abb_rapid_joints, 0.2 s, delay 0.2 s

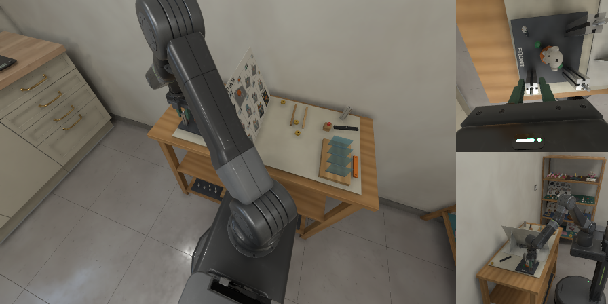R joints -57 55 72 0 53 58, 436 451 86, 0 0 -100, -2 -100 0, 31. Torso joints 498. Base. Camera -102 28 728, 53 20 -82, 35 -94 0
MoveAbsJ [-56.5,54.9,72.0,0.0,52.8,57.8], vmax, fine, tool0;
g_MoveTo 30.8;
Set_torso [498.3];
Set_base [0.0,0.0,0.0];

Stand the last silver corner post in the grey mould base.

MoveAbsJ [-56.5,50.2,71.0,0.0,58.4,57.8], vmax, fine, tool0;
